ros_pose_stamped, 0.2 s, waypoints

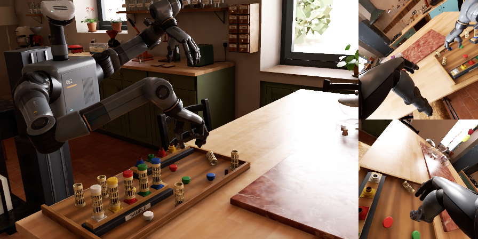R 646 -142 112, -1 0 -100, 73 68 0, 39, tips 17 20 124, 26 76 125, 6 75 125, -13 41 66. L 504 161 335, 0 0 -100, -97 26 0, 96, tips 17 13 122, 29 -106 123, 6 -107 125, -18 -107 121. Camera 1047 -1196 549, -37 88 -30, 93 37 -4
right_pose: {position: {x: 0.6464, y: -0.1424, z: 0.1117}, orientation: {x: -0.401, y: -0.916, z: 0.000, w: 0.006}}
right_gripper: {position: 0.0392}
right_thumb: {thumb_x: 0.0166, thumb_y: 0.0196, thumb_z: 0.1238}
right_index: {index_x: 0.0261, index_y: 0.0756, index_z: 0.1253}
right_middle: {middle_x: 0.0056, middle_y: 0.0750, middle_z: 0.1250}
right_ring: {ring_x: -0.0131, ring_y: 0.0406, ring_z: 0.0661}
left_pose: {position: {x: 0.5036, y: 0.1608, z: 0.3346}, orientation: {x: -0.610, y: 0.792, z: 0.001, w: 0.001}}
left_gripper: {position: 0.0960}
left_thumb: {thumb_x: 0.0169, thumb_y: 0.0126, thumb_z: 0.1220}
left_index: {index_x: 0.0291, index_y: -0.1060, index_z: 0.1235}
left_middle: {middle_x: 0.0056, middle_y: -0.1069, middle_z: 0.1246}
left_ring: {ring_x: -0.0180, ring_y: -0.1070, ring_z: 0.1210}

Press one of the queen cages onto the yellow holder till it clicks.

right_pose: {position: {x: 0.7355, y: -0.1029, z: 0.1193}, orientation: {x: -0.540, y: -0.842, z: -0.002, w: 0.002}}
right_gripper: {position: 0.0282}
right_thumb: {thumb_x: 0.0168, thumb_y: 0.0222, thumb_z: 0.1236}
right_index: {index_x: 0.0259, index_y: 0.0710, index_z: 0.1250}
right_middle: {middle_x: 0.0056, middle_y: 0.0714, middle_z: 0.1250}
right_ring: {ring_x: -0.0132, ring_y: 0.0406, ring_z: 0.0671}
left_pose: {position: {x: 0.5043, y: 0.1609, z: 0.3348}, orientation: {x: -0.610, y: 0.793, z: 0.000, w: 0.001}}
